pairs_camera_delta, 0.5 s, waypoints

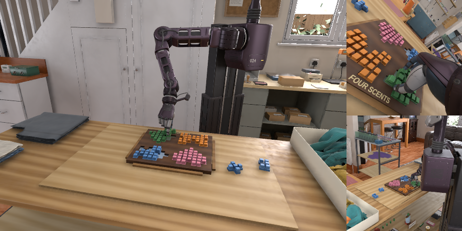R -18 65 896, -3 93 37, -18 36 -92, 30, tips 13 9 105, 13 65 105, 6 37 53, -8 35 48, -18 34 44. Base. Camera 444, 3 -93 -36

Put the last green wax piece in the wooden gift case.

position x=+1 y=+1 z=-1 grip=-15 thumb thumb_x=+2 thumb_y=+13 thumb_z=-1 index index_x=+1 index_y=-13 index_z=-2 middle middle_x=+0 middle_y=+1 middle_z=-1 ring ring_x=+0 ring_y=+0 ring_z=+0 little little_x=+0 little_y=+1 little_z=-1 | base forward=+0 left=+0 turn_left=+0.0
